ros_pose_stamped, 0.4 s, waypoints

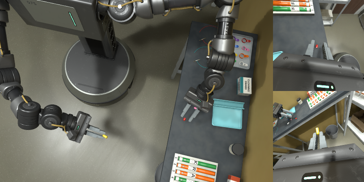R 519 272 81, 7 87 -49, 96 -20 -21, 9. L 359 603 51, 66 -23 -71, -33 -94 0, 28. Camera 568 431 1085, -25 -6 -97, -23 97 0
right_pose: {position: {x: 0.5191, y: 0.2715, z: 0.0813}, orientation: {x: -0.702, y: -0.504, z: -0.324, w: 0.384}}
right_gripper: {position: 0.0087}
left_pose: {position: {x: 0.3594, y: 0.6033, z: 0.0507}, orientation: {x: 0.913, y: -0.153, z: 0.372, w: 0.065}}
left_gripper: {position: 0.0276}

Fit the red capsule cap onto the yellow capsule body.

right_pose: {position: {x: 0.5237, y: 0.2704, z: 0.0892}, orientation: {x: -0.765, y: -0.388, z: -0.274, w: 0.435}}
right_gripper: {position: 0.0065}
left_pose: {position: {x: 0.3601, y: 0.6033, z: 0.0483}, orientation: {x: 0.913, y: -0.154, z: 0.372, w: 0.063}}
